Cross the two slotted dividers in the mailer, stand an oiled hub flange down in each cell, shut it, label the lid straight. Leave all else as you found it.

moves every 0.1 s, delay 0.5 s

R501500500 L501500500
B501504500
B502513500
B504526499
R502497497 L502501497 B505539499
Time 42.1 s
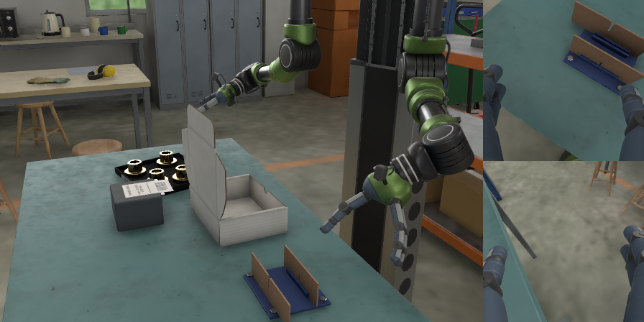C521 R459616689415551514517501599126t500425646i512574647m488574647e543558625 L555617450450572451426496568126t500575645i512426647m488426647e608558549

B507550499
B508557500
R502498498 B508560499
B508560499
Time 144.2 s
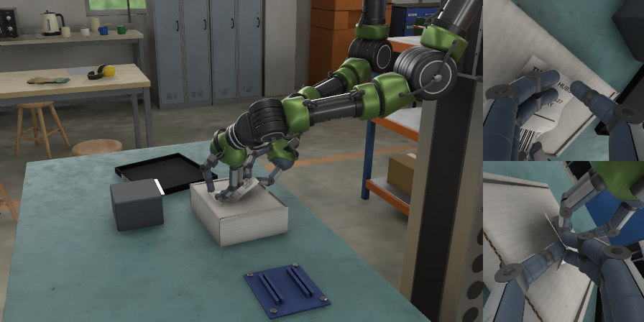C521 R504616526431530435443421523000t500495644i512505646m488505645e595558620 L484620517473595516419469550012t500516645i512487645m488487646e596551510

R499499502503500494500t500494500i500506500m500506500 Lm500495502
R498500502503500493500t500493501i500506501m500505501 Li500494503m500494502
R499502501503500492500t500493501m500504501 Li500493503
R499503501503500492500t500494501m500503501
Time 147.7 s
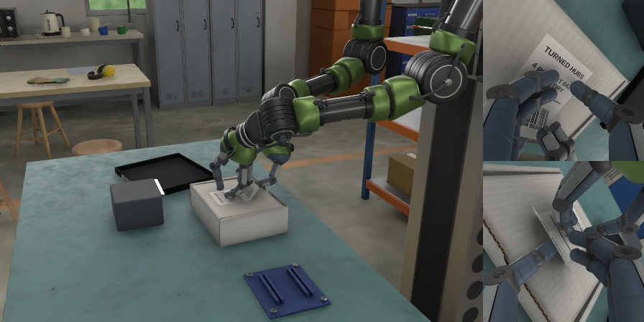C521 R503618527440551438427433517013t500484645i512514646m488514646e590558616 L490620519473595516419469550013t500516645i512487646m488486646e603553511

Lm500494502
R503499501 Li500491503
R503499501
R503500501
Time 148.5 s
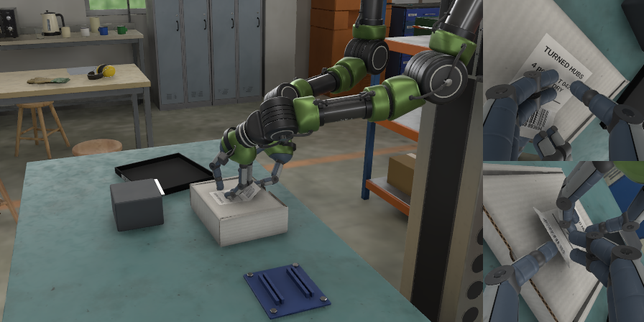C521 R505618528440551438427433517012t500485645i512514646m488514646e591558617 L490620519473595516419469550013t500516645i512486646m488485647e603553511

R503500501
R504500501
Lm500494502
R503499501 Li500490503
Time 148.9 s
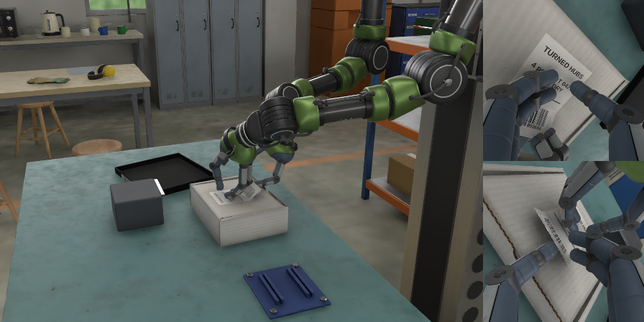C521 R506618528440551438427433517012t500485645i512514646m488514646e592558618 L490620519473595516419469550013t500516645i512486646m488485647e603553511

hold
hold
R501500500
hold
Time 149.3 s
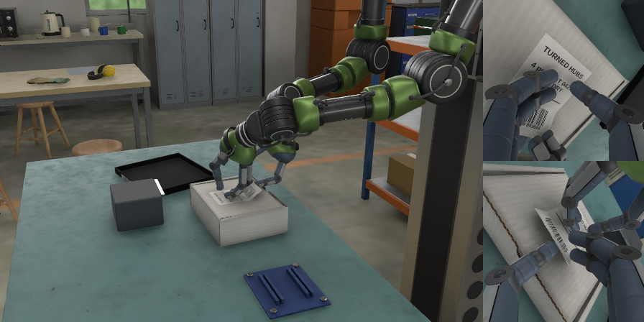C521 R507618529440551438427433517012t500485645i512514646m488514646e593558619 L490620519473595516419469550014t500516645i512486646m488485647e603553511

Li500489503
hold
R506498503
R516496507 L503504500
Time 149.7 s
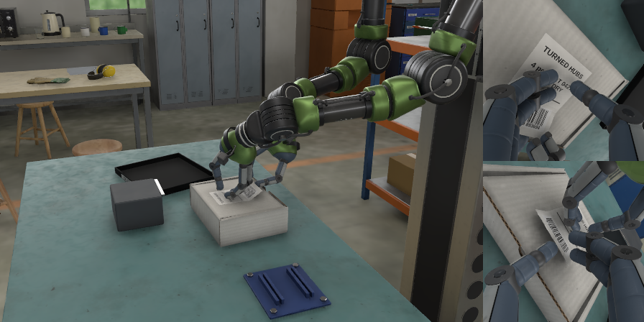C521 R507618529440551438427433517012t500485645i512514646m488514646e593558619 L490620519473595516419469550014t500516645i512485646m488485647e603553511

R526493513 L507504502
R531490519 L514503506
R523487527 L521503509
R508484536500500500500 L526503511
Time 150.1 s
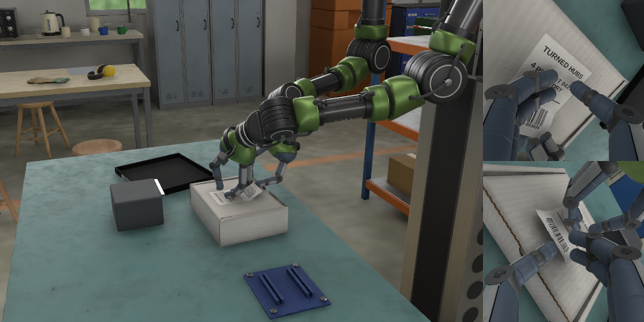C521 R507618529440551438427433517012t500485645i512514646m488514646e594558619 L490620519473595516419469550014t500516645i512485646m488485647e603553511

R492483542 L526503511
R482483545 L525504511
R478483545 L524504507i500493502m500497501
R478483545 L523503500m500498501
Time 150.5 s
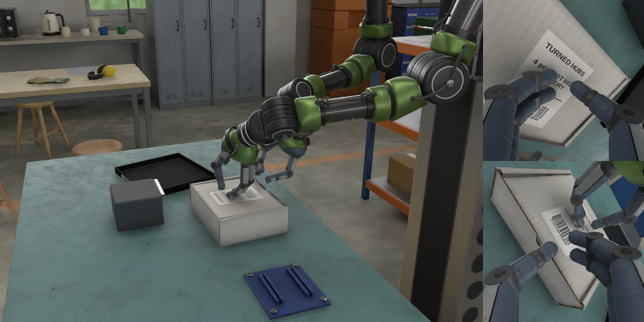C521 R516615535440551438427434516012t500485645i512514646m488514646e602557626 L492620520473595516419469550015t500516645i512484647m488484647e606554512

R480485541 L516503492i500494502
R484487533 L504503484
R490491522 L488502480i500494502m500498500
R494495511 L474502478
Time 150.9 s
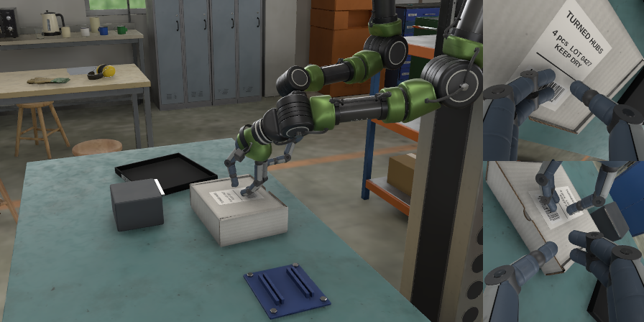C521 R511609550440551438427434516012t500485645i512514646m488514646e608556626 L500620524473595516419469550016t500516645i512483647m488483647e614556513

L465502480i500495502m500499500
L461502481
R500500500 L462502489i500496502m500501500
L467503503
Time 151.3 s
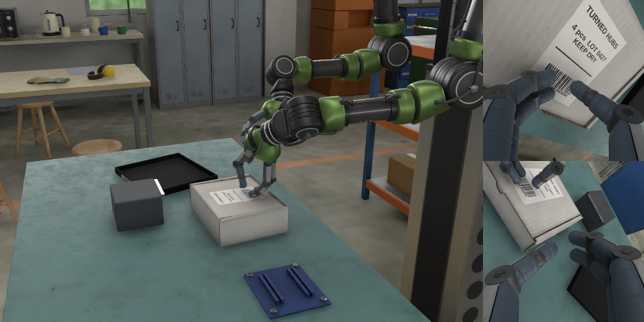C521 R505605562440551438427434516012t500485645i512514646m488514646e609556621 L503620520473595516419469550016t500516645i512483647m488483647e616557513

L475503518
L484503529m500501500
L499503532i500496502
L517503529
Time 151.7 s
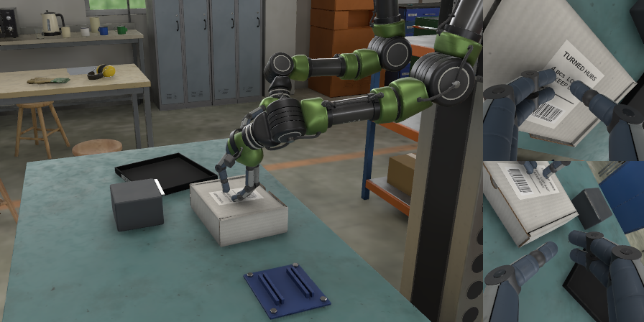C521 R504604563440551438427434516012t500485645i512514646m488514646e609556621 L490620514474595516419469550015t500516645i512484647m488483647e602553510

L532503524
L540503520
L540502517
L536502514
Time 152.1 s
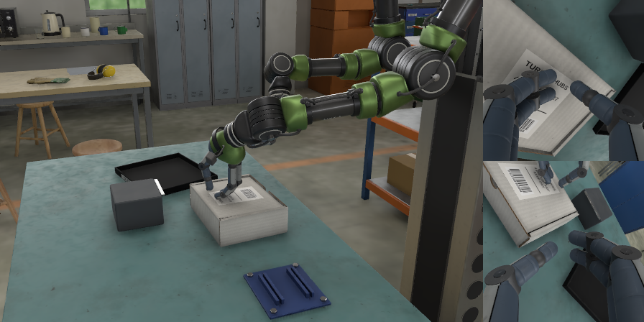C521 R505604563440551438427434516012t500485645i512514646m488514646e609556621 L483620521474595516419469550014t500516645i512484647m488484647e596550511

L527502510
hold
hold
hold
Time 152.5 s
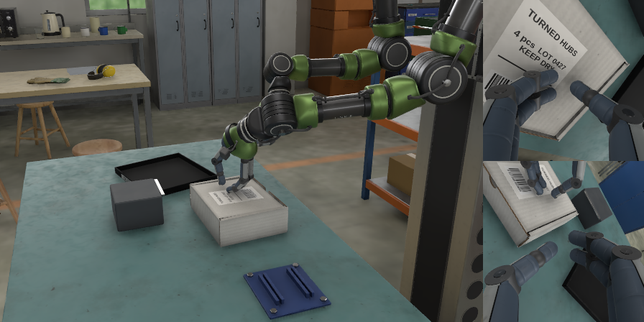C521 R504604563440551438427434516012t500485645i512514646m488514646e609556621 L494620529473595516419469550014t500516645i512485647m488485647e608555514

hold
hold
hold
hold
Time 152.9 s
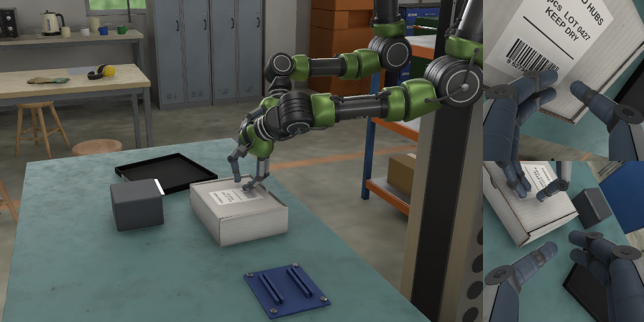C521 R505604563440551438427434516012t500485645i512514646m488514646e609556621 L500620531473595516419469550014t500516645i512485647m488485647e614556515

L502491500t500508500i500485501m500491500
L503480498t500513501i500478501m500487500
L507470487i500480500
L512468475t500506500i500496499
L516470464i500504499
L519472458i500506499
L519475455
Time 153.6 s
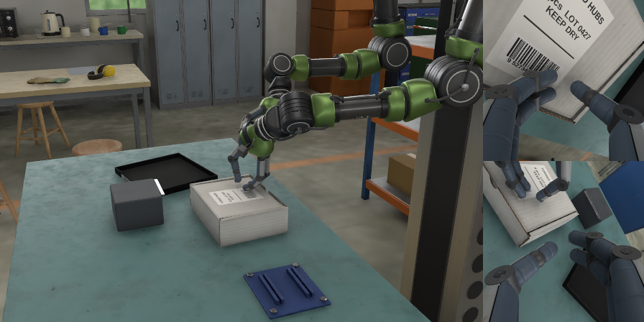C521 R504605563440551438427434516012t500485645i512514646m488514646e609556621 L501619531474595516419469550024t500520645i512478648m488481647e615557515

L519476457
L515481465i500501500
L512485474
L507491485
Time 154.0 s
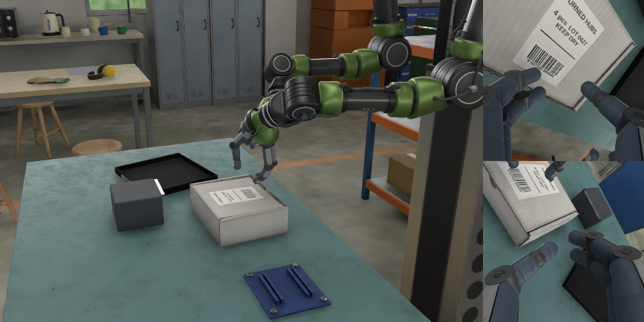C521 R504604563440551438427434516012t500485645i512514646m488514646e609556621 L504609522473595516419469550041t500529646i512469647m488472647e620557513

hold
hold
hold
hold
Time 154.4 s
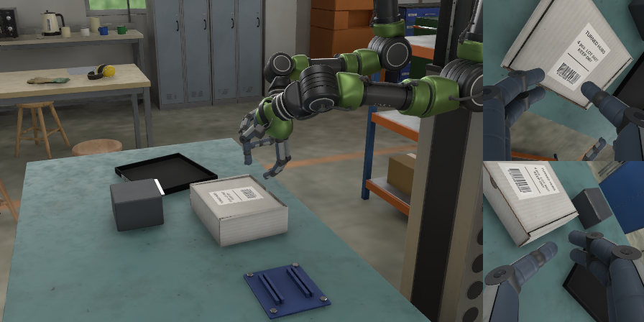C521 R505604563440551438427434516012t500485645i512514646m488514646e609556621 L510601509473595517419469550040t500529646i512471647m488472647e623558512

hold
hold
hold
hold
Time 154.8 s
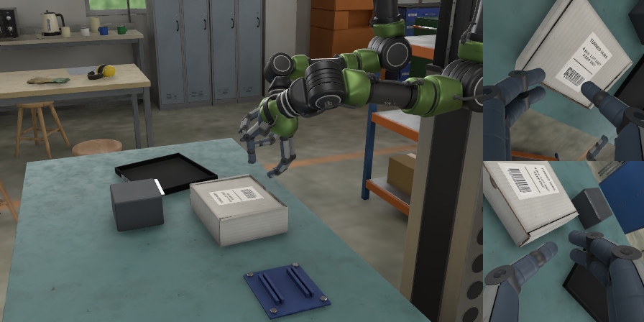C521 R504604563440551438427434516012t500485645i512514646m488514646e609556621 L511600506474595517419469550039t500529646i512472647m488472647e623558512

hold
hold
hold
hold
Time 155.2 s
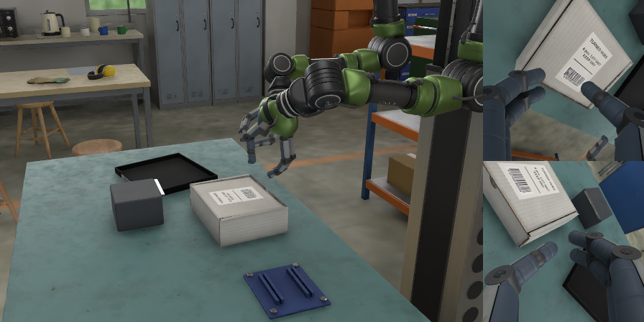C521 R504604563440551438427434516012t500485645i512514646m488514646e609556621 L511600506474595516419469550039t500529646i512472647m488472647e623558512

hold
hold
hold
hold
